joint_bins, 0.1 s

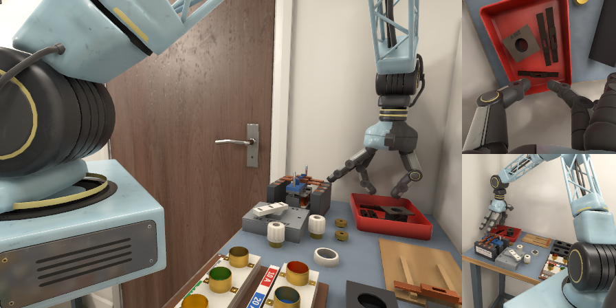R joints 32 45 39 94 -32 53 -94, 769 -71 66, 0 2 -100, -37 93 1, 31, tips 0 -28 176, 30 125 157, 0 26 178, -30 122 159. Torso joints 480. Camera 88 -397 264, 53 83 -17, 84 -54 0

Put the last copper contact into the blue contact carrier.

132 124 129 131 130 128 126 54 128 128 128 128 128 128 128 128 128 128 128 128 128
